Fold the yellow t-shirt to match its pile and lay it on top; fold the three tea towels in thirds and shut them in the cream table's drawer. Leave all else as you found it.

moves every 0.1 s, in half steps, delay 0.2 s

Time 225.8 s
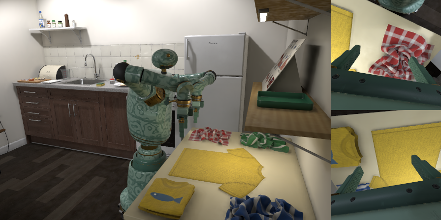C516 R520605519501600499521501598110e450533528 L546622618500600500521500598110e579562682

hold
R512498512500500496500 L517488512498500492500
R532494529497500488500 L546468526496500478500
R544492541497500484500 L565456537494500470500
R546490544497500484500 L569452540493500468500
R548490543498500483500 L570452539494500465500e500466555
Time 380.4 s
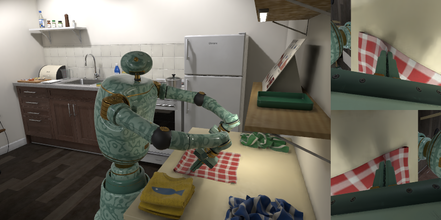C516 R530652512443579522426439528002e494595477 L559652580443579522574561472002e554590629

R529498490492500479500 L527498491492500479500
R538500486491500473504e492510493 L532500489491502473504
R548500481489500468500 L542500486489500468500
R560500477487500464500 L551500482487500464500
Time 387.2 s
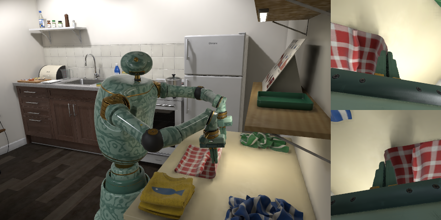C516 R552635503516598494408517535003e483592464 L578635571516598493592482465002e555582647

R433492526496500491500 L435492527496500491500
R435498527496500493500 L438498528497500490500
R435504527496500493500 L438504528498500492500
R437510526496500491500 L441508525498500492500
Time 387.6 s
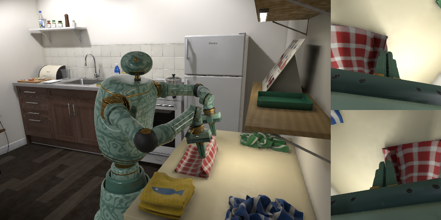C516 R539633508524597491409525534003e478590460 L565632577523597490590475466002e554581655

R440516523497500490500 L443516524496500491500
R443522521497500490500 L444522523496500491500
R447528519496502493500 L450528520498500492500
R453532518496500491500 L454532516498500492500
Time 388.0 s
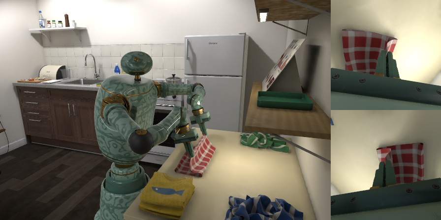C516 R527635514530595489411532533003e473592457 L553635582530595488588468466002e552582660

R461538515496500491500 L460540513497500490500
R466544512496500491500 L466544512497500490500
R471552510497500490500 L474552511497500490500
R479554508497500490500 L479556508496500491500
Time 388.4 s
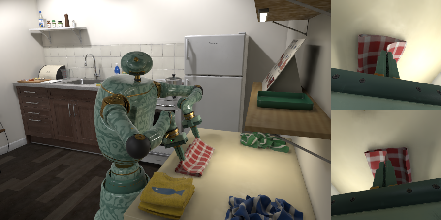C516 R518643517536592486414539533003e471598458 L544643586536592486586461467002e552588660

R488536503 L487536504
L496512502
hold
hold
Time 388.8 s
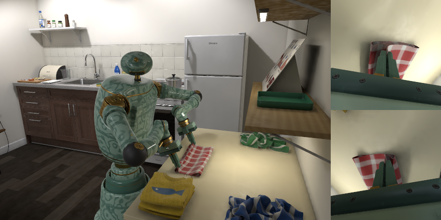C516 R514652519541590484416544532003e468604459 L540652587541590484584456468002e550595660

hold
hold
L501498502
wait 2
L500500500
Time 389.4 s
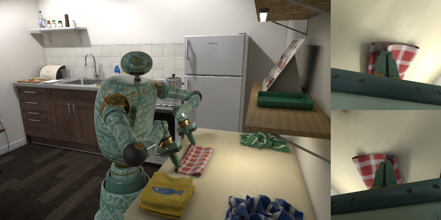C516 R514652519541590485416544532003e468604459 L541652587541590484584456468002e550594660

L500500500501500497500
hold
R498500501500500500512 L498498501500500500512
R498498501501500506500 L496498502502500508500
R494496501505500515509 L491496504505500515522
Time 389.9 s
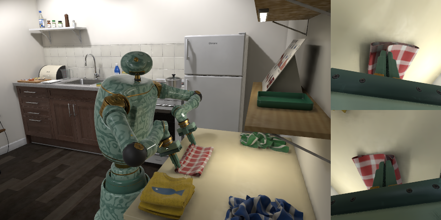C516 R514652519541590485416544532005e468604459 L541652587541590484584456468002e550595660

R487494504509500522500 L483496506509500522500
R475496508511500528500 L473496509510500529500
R464498513511500532500e506490499 L466498512511500532500
R459498516512500534500 L459498516512500534500
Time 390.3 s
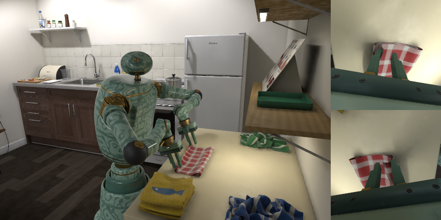C516 R512652519530595489411532534024e469601458 L538651588530595489589468466024e551591660

R455496517512500534500 L454496516512498534500
R456492515511500532507 L456492515511498532506
R463478511509500527500 L464478513511500526500
R476460505508500521505 L477460511508500521506
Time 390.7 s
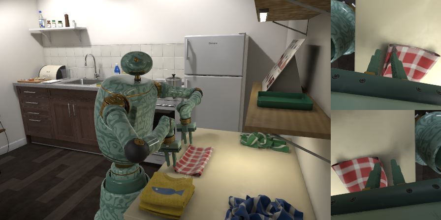C516 R503651523506600498407506535024e471598458 L529651591506600498594494465025e551589660

R498436496 L500436504
R519418489 L522418496
R540416482498500496500 L545416487499500498500
R555428480497500495500 L556428482497500495500
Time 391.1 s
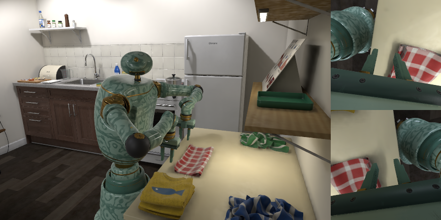C516 R501641523494600503407494535036e473588456 L527640593494600502593506465037e552579661

R538460486 L539458488
R515484495
hold
R498498501499500498500
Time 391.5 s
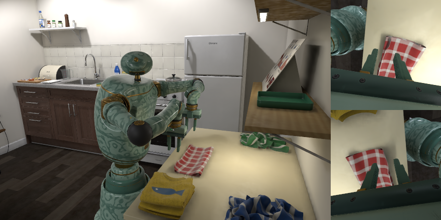C516 R509629520496600502406496535036e475581456 L535628590496600501594504465037e552572661

R498500501
hold
hold
hold
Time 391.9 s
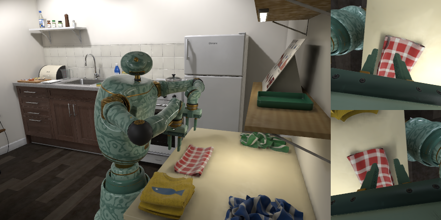C516 R509629520497600501406497535036e475581456 L535628590496600501594504465037e552572661

B500502500
B501509500
B501518500
B502528500
B502537500
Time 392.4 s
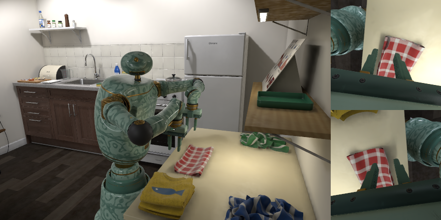C516 R510629521497600502406497535036e476581460 L536628592497600501594504465037e554572664

B503546500
B504552500
B504558501
B504563501
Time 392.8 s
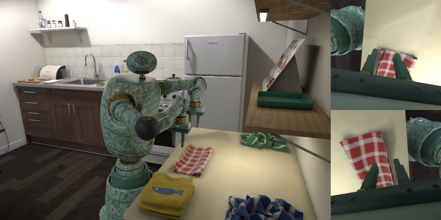C516 R517629537497600501406497535036e484581476 L543628607496600501594504465037e562572681

B504566500
B505567500
B505568500
B504566501
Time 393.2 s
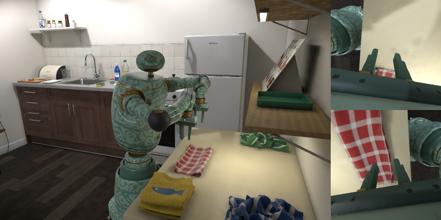C516 R528629562497600501406497535036e496581502 L554628632496600501594504465037e573572706

B504563501
L497498499 B504557500
B504553500
B503546500
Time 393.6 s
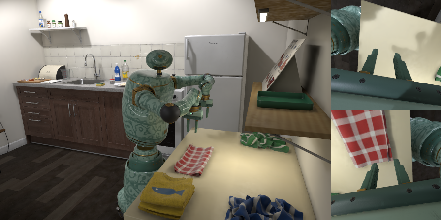C516 R540629587497600501406497535036e507581526 L566628657496600501594504465037e584572730

B502538500
B502528500
B501520501
B501510500
